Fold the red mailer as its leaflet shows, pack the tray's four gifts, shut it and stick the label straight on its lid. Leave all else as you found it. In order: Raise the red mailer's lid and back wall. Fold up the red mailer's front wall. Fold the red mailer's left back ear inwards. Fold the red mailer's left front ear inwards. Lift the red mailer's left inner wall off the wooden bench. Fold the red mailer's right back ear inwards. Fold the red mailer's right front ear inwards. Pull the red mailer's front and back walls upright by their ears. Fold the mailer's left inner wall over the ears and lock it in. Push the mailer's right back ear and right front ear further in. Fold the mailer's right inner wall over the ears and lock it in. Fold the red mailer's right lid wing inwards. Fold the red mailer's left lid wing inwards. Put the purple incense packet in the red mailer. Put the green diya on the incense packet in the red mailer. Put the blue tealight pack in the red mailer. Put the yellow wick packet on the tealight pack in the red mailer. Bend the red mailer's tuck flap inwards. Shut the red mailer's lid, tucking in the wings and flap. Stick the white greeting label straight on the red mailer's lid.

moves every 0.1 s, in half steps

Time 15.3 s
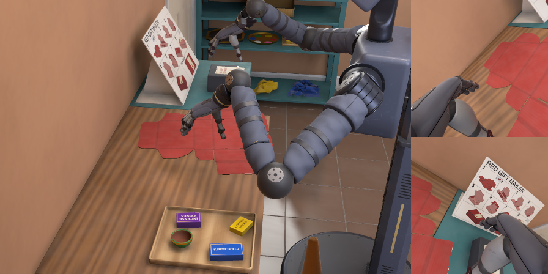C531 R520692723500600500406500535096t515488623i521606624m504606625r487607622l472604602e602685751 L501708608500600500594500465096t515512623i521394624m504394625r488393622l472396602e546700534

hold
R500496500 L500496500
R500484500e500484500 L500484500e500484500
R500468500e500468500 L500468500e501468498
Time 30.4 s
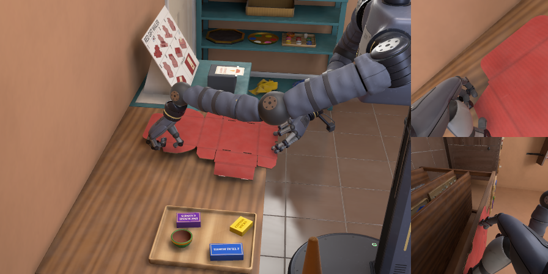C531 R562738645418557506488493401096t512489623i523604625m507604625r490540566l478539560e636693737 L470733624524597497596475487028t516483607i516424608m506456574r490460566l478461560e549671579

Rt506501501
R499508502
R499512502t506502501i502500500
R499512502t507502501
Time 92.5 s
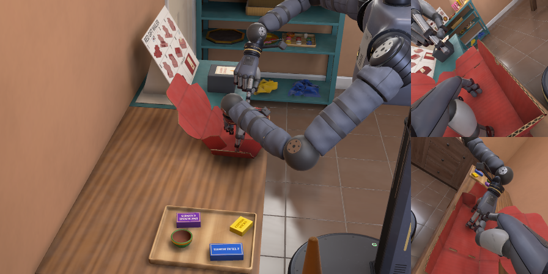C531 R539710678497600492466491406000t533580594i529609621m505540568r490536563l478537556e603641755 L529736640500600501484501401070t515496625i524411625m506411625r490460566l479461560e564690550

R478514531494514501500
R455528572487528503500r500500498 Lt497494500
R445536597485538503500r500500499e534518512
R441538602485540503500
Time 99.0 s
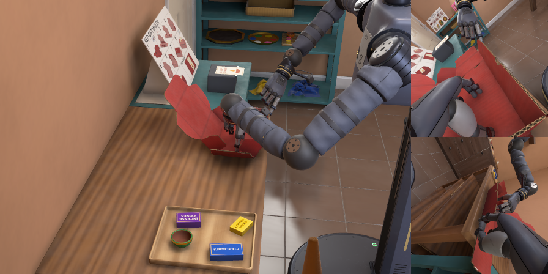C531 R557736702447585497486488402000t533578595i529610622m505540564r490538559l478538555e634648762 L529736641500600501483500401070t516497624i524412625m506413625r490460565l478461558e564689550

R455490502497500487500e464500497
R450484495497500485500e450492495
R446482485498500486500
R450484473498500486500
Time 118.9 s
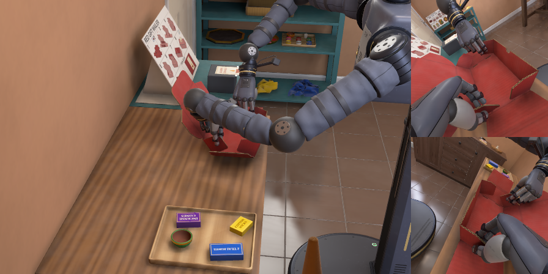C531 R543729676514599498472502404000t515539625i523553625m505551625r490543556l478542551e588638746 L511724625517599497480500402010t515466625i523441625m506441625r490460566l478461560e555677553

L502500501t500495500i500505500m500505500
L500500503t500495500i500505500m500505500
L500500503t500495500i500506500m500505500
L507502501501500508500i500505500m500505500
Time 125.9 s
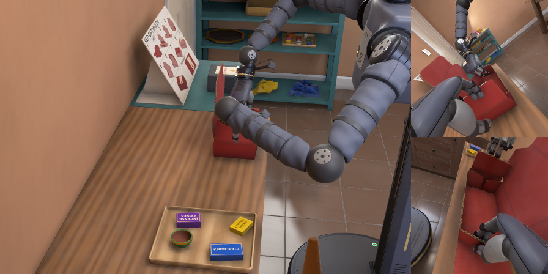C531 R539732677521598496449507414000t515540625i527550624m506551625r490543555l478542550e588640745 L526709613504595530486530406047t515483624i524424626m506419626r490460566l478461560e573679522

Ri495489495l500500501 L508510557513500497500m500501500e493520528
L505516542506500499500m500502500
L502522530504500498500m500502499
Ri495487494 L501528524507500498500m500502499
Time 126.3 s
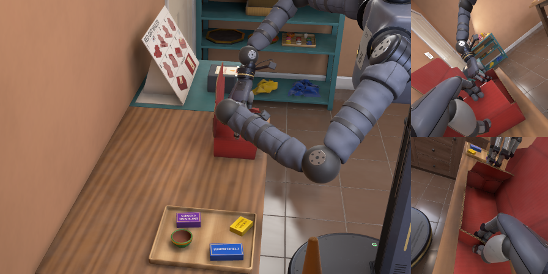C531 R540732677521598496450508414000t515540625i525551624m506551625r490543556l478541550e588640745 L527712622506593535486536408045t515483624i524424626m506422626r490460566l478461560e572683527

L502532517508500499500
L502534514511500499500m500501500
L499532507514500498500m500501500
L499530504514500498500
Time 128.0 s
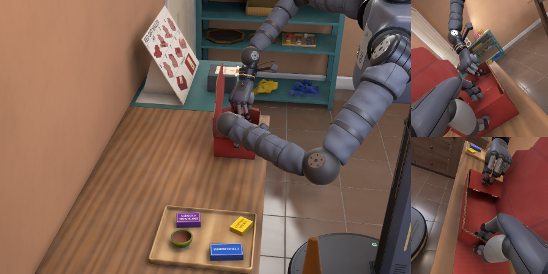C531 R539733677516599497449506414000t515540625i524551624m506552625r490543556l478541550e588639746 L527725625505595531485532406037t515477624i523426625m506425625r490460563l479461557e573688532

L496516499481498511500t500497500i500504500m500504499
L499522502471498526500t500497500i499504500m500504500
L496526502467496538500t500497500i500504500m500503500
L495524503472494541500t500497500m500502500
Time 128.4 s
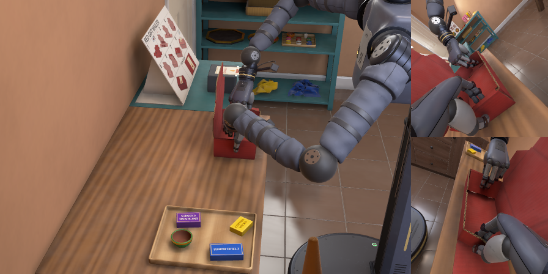C531 R539733677516599497449505414000t515540625i524551624m506552625r490543556l478541550e588639746 L527729624487598513484510402030t516474624i523429625m506429625r490460563l479461557e571686532

L495518503477494541500t500496500m500502500
L493518502484494539500t500495499i500504499m500503499
L493518502490494538500t500494499i499505500m500503500r500499500
L496516502494494539500t500493498i499505499m500503499r500499499l500499499
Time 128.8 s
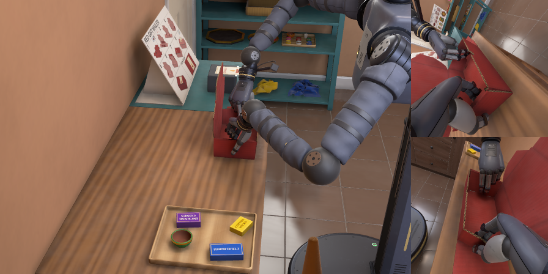C531 R539733677516599497449505414000t515540625i524551624m506552625r490543556l478541550e588639746 L525733625458591499488494401025t516471624i524431625m506432624r490460563l479461557e574688531

L496512502497496529500t500492498i499505499m500503499
Rm497473479 L497508500499500514500t500490498i500505499m500503499r500499498l500499498
Lt501489498m500503500r500499498
L494506501500500500500t501488497i500505499m500503500r500500497l500500498
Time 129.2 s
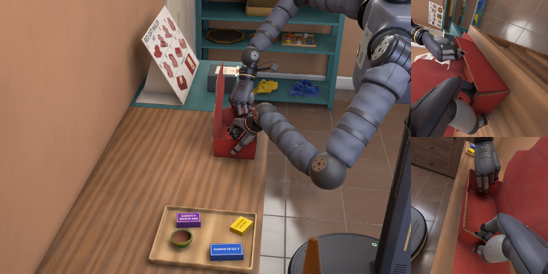C531 R539733677516599497449506414000t515540625i524551624m506551625r490543556l478541550e588639746 L524733625446584498490491401022t516471624i524433625m506435623r490458561l479460555e578690530

Lt500490497m500502500r499500497l500499498
L494506498t501485496i499507499m500504499
L494506495t501484495r500499500
L492506494t501483495i499509498m499506498r500500501l501501501
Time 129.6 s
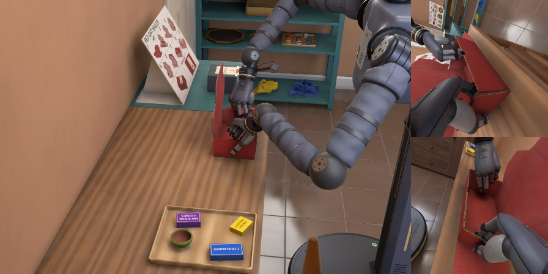C531 R539733677516599497449505414000t515540625i524551624m506551625r490543556l478541550e588639746 L524733624446584498490492401021t516470624i524433625m506435624r490458558l478459553e578690530

L493506492501502498500t501482494i499510497m499507497
L493504492504504498500t501482494i499511497m499508497r500500501
L493504492507504498500t502481494
L495502491510506498500i498512497m500509497
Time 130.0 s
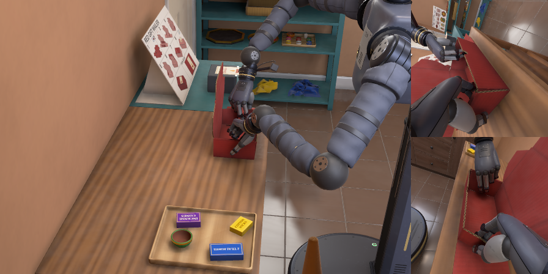C531 R539733677516599497449505414000t515540625i524551624m506551625r490543556l478541550e588639746 L524733624447584503488496401019t516468623i524433625m506435624r490458560l479460554e578689528

L495502491510508498500t502481493i498513496m500510496
L493502492510508498500t501480493i498515496m500511496
L495502493513506497500t501479492m500511495
L495502493513506497500t501478492i498515496m500512495
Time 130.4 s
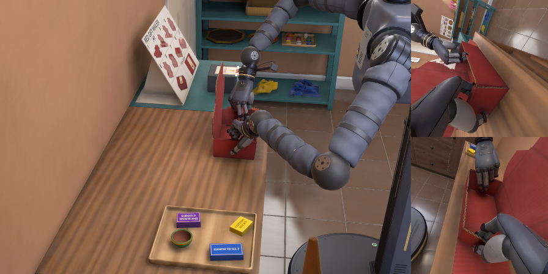C531 R539733677516599497449506414000t515540625i524551624m506551625r490543556l478541551e588639746 L524733623448585512482504402017t516467623i524434625m506437624r490458559l479460554e579686524

L495502493510506498500t501476491i498515495m499512495r500500499
L495502493507504498500t501475490i498516495m499513494l500500499
hold
L495500496t501474489i498517494m499514493l500499499
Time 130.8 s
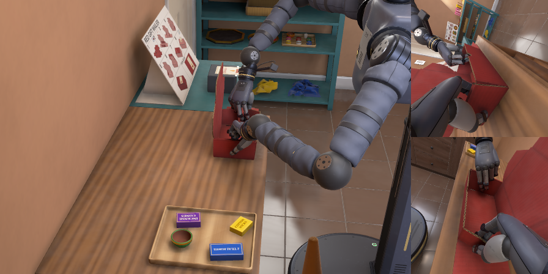C531 R539733677516599497449506414000t515540625i524551624m506551625r490543556l478541551e588639746 L524733623449584518480508402015t516466623i524435625m506437624r490457559l479460553e578685522

Lt502473488
hold
Lt502471487i498517494m500514493r500501499
hold
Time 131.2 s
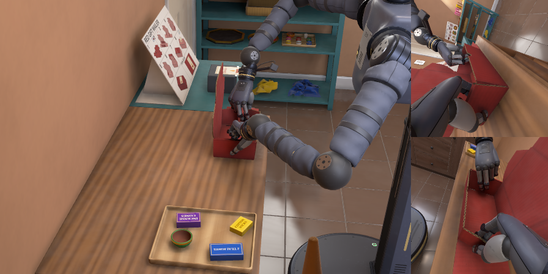C531 R539733677516599497450506414000t515540625i524551624m506551625r490543556l478541551e588639746 L524732623449584517480508402013t517465623i524437625m505439624r490457558l478459553e578684522

L497502497500500500500t501477491i498513496m500511495
L497504500494496501500t500492498i499503499m500503499r500500501
L498508506486490502500t500501500i499498500m499498500
L498510509480486502500t500502500i500497500m499498500r500500501
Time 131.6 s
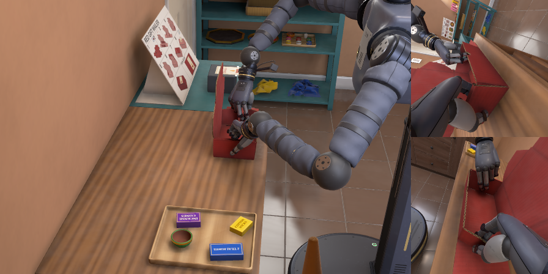C531 R539733677516599497449506414000t515540625i524551624m506551625r490543556l478541551e588639746 L524733623448585511483502401014t517466624i524436625m506439624r490457558l478459553e578686524

L498512509478484502500
Rt509544472m497472478 L498510506484490500500m500499500
Li500501500m500501500
Lt500498499
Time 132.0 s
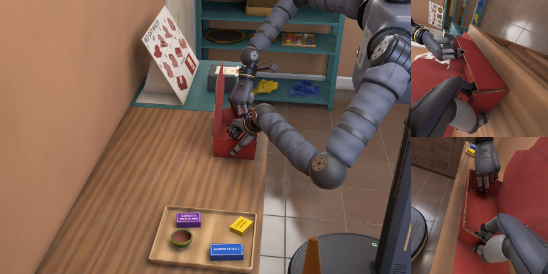C531 R539733677516599497450506414000t515540625i524551624m506551625r490543556l478541551e588639746 L524733624446584498490491401018t517469624i524435625m505437624r490457558l478459553e578689529

Lt500497499
Lt498502501i500503501m501501502r500503509l501502507
L499506502t498503501i500504500m501502501
L499506502i500505500m501503501r500502508
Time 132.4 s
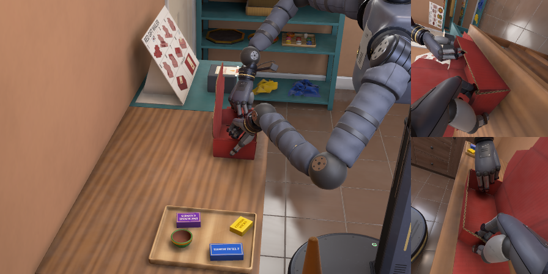C531 R539733677516599497450506414000t515540624i524551624m506551625r490543556l478542551e588639746 L524733624446584498490491401018t516471624i524438626m506439625r490459562l479461558e578689529

L497508497501500498500i500506500m501505500l500500502
L495506493504502498500i500506500
L496504492507504498500i500500499m500505500
L495504491510506498500t501489498i499506498m499504498r500501500l500500499
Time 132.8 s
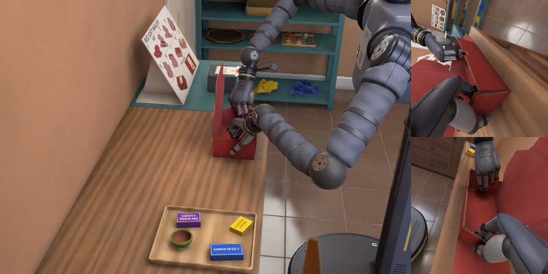C531 R539733677516599497450506414000t516540624i524552624m506551625r490543556l478542551e588639746 L524733624446584501488494401016t515473625i524441626m507443626r490459565l479461560e578689528

L495504491511508496500t503472490i497514494m499511493r500500498l500500497
L495504491511508496500t505458480i496521491m499517489r500500497l501500497
L495504491513506497500t506454476i496520490m499517490r500500497
L496502492513506497500i494520491r500500498l501499497
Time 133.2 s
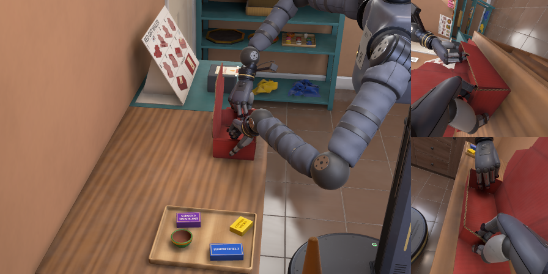C531 R539733677517599497450506414000t516540624i524552625m506551625r490543556l478542551e588640745 L524733623447584510483501401007t516471624i525448624m504449622r489456564l479461557e578686525

L496502492513506497500i494515492m501512493r500499498
L496502492513504497500t505455476
L497502495i499511495m500509495r500501497l500500498
R503510500502500501500 L498504496508502496500i497512494m498510494l500500498
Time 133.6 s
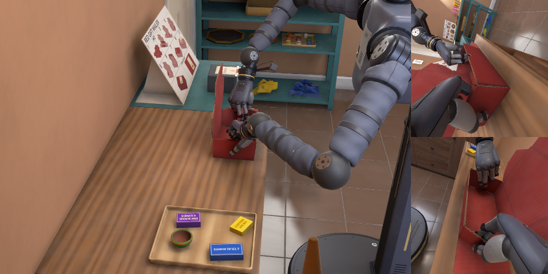C531 R539733677517599497450506414000t516540624i524552625m506551625r490543556l478542551e588640745 L523732622448584516480506402003t517467623i522449623m508449623r489453561l479460554e578684523

L500504500t503459477i498514493m496513492l500500498
Li500516492r500501499l500499498
hold
Rt507543473i495485493 L499504502503500500500t503460478i495514493r500501499
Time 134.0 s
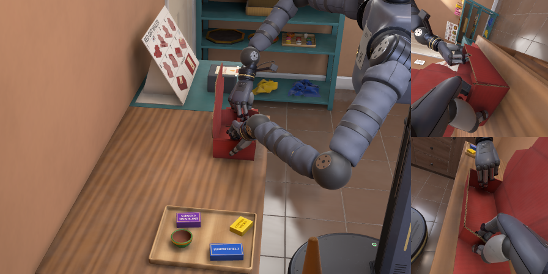C531 R539733677516599497449505414000t516540624i524552625m506551625r490543556l478542551e588640746 L523732622449584517480508402003t517466623i523448624m508448623r489454560l479459552e578684522

L500504503500500497500
R502510501 L502504504488494486500i498516492r500501499l500499499
Ri502486494m497473478 L501504506479490472500
L501506506479492465500r500501499
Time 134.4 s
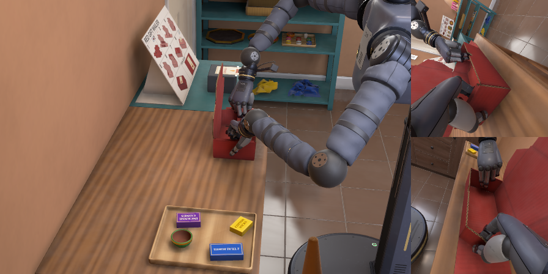C531 R539733677516599497450506414000t515541624i518552624m506551625r490543556l478542551e588640746 L524732622457590508484502401003t516467623i524449624m508449622r489455559l478459551e575684525

L499510504483496463500i496513494m497513493
L500512503487498462500
L499516502490500461500t503459477i494511494m497512494r500501499
Rt505543473 L496518502491500460500
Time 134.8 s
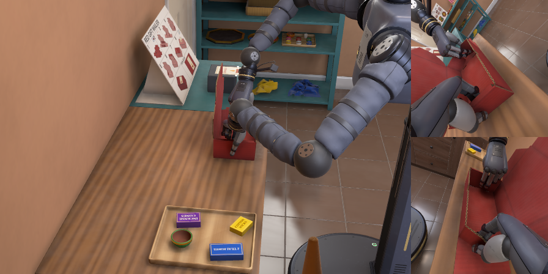C531 R539733677516599497449505414000t516541624i522553625m506551625r490543556l478542551e588640746 L524733623481598498486495401003t515467623i525449624m507449622r489456556l478458550e567682533

L496520502493500461500t506459478i495516491m497513492r500501499
L496520499497500472500
hold
L497520497
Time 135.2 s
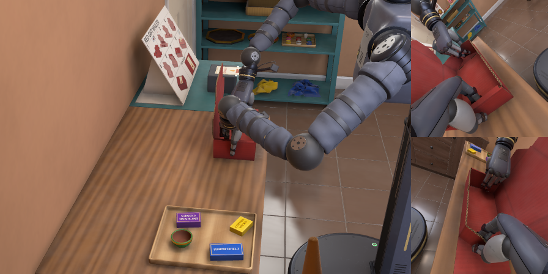C531 R539733677516599497449505414000t516541624i522553625m506551625r490543556l478542551e588640745 L524733623494600494484493402004t513469624i521451623m507451621r490457554l478458550e563681537

hold
L497518497t506465485i499511494m498509495
L500510497t502488497i500504499m499503499r500500501
L503502497t500501500i501499500m500499500r500500501
L503496497t500502500i501498500m500498500r500501500
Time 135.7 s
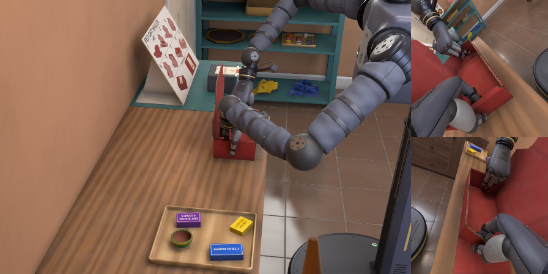C531 R539733677516599497449505414000t516541624i522553625m506551625r490543556l478542551e588640746 L525732623496600494484493401006t512471624i520450623m507450622r490456554l478458550e563681537

L503488497t500503500i500497500m501497500r499500500
Rt504542474 L503478500t500503499i500496500m501496500r500500499
L503466500t502505500i501487502m501487502r500501502l500501503
L506442499t502502500i502486501r500502505
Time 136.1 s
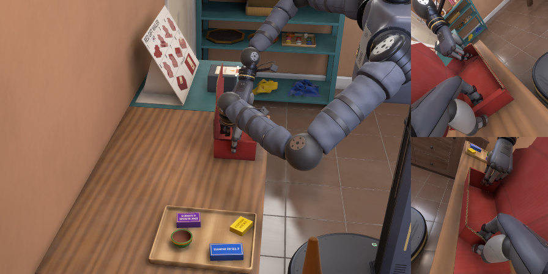C531 R539733677516599497449505414000t516541624i522553625m506551625r490543556l478542551e588640746 L525728622498600495485494401016t513474624i521444624m508443622r490457554l478459551e563679536

L507426501501494498500i502490502m500490503r500502508l501502506
L504448498501470498500t501499501r500501505l501501503
L500482497500446500500i501498501m498498501l501502503
L497496497500434500500t501499500r500500502l501501503
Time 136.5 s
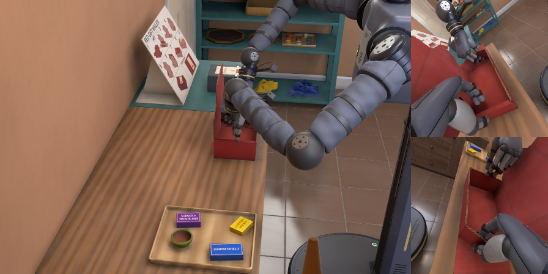C531 R539733677516599497449505414000t516541624i522553625m506551625r490543556l478542551e588640745 L527717622500600495507495400027t514475625i523433626m507434625r490459561l478461556e563677532

L497496497502430501500m499499500
L497496497502430501500r500500502
L498498499502432501500r500500502l500500501
L498496499502432501500r500500502
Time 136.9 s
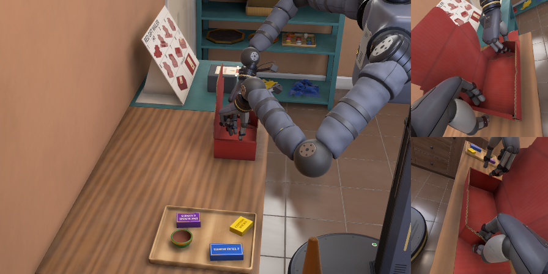C531 R539733677516599497449505414000t516541624i522553625m506551625r490543556l478542551e588640746 L526716621501600496556496417027t515474624i523433626m506433625r490459564l479461559e568681530

L497496497502430501500r500500502
L497496497502430501500
L497498497502432501500e504526537
Rt503542474 L497498497502432501500
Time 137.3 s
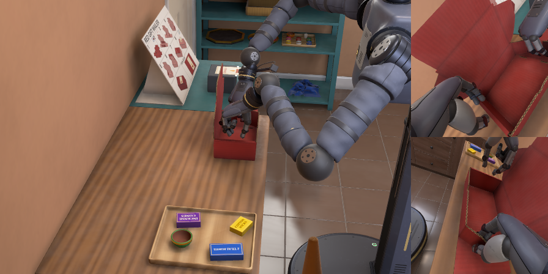C531 R539733677516599497449505414000t516541624i522553625m506551625r490543556l478542551e588640745 L526715621502600499590498457027t515474624i523433626m506433625r490459566l479461559e570687536

L498500499500436500500
L500512500500460500500
L499526502
L497528500
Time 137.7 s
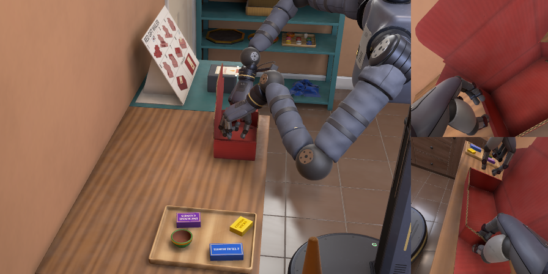C531 R539733677516599497449505414000t516541624i522553625m506551625r490543556l478542551e588640745 L525718621501600500599499486027t515474624i523433626m506433625r490459566l479461559e572692543

L500524500
L500524500
L501530498t500499500
L500530497t500499501
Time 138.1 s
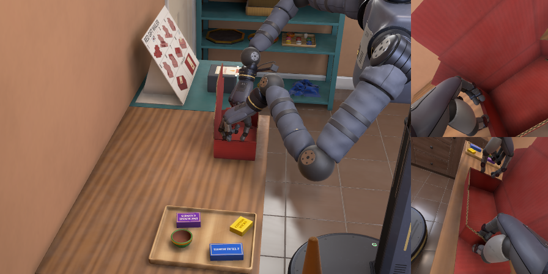C531 R539733677516599497449505414000t516541624i522553625m506551625r490543556l478542551e588640745 L525719621501600501599499486027t515474624i523433626m506433625r490459566l479461559e573693543

Lt501498500i500502499m500501499
Lt501494499i500504499m500504499r500500498l500499499
L500526497t501489498i500506499m500506499r500500497l501500497
Rt502542475i498486494 L498510496t502487497i499506498m500506498l501499497
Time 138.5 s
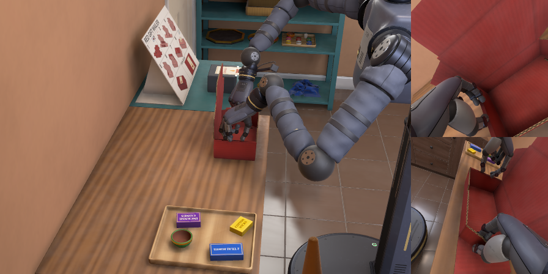C531 R539734677516599497449505414000t516541624i522553625m506551625r490543556l478542551e588640745 L526719621502600500599498486022t515473623i523437625m506436624r490459564l479461558e573693543

L497492497i499503499m500504499r500500497
L494478498t500505502i501494501m500495502r500500502l500500502
L500470500i501493502r500501503
L502480501
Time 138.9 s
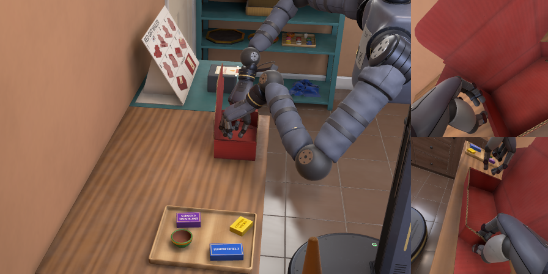C531 R539734677516599497449505414000t516541624i523553625m506551625r490543556l478542551e588640746 L525716621502600500599498486021t515470624i524434625m506435625r490460564l479461558e571692543

L499492502500500500500m500498500r500500502l500500502
Ll500500501
hold
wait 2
L500502497
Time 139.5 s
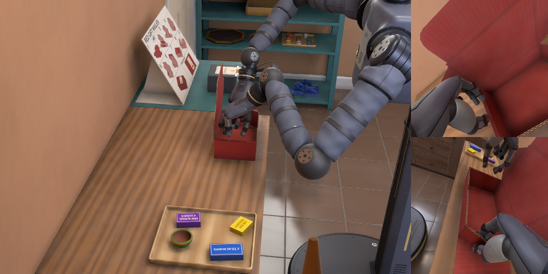C531 R539734677516599497449505414000t516541624i523553625m506551625r490543556l478542551e588640745 L525715621502600500599498486026t515474625i524433625m506433625r490460566l479461559e571692543

hold
hold
hold
R503504500t499523490i499493497m498485490 L500500503500516500500t500508500i500492500m500492500e495488483
R503502500t499500500i500499500m500499500 L500502503500530500500t500516500i500483500m500484500
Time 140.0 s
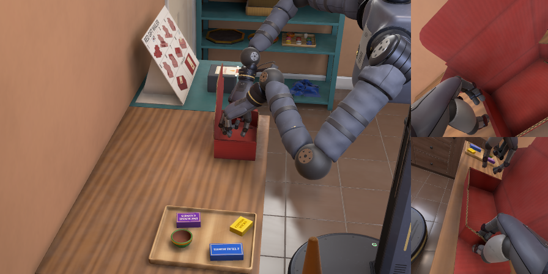C531 R539734677516599497449505414000t516540624i523553625m507551625r490543556l478542551e588640745 L526715621502600500598498481029t515475625i524431625m506431625r490460566l479461559e571691542

R503500500t500499500i500501500m500501500 L502502501500536500500t500521500i500479500m500480500
Rt500498500i500503500m500503500 L503500503500538500500
R503498500t500498499i500504499m500504499 L503500503502536501500
R500498500t500493499i500508500m500508500r500499502l500499502 L502500504502536501500
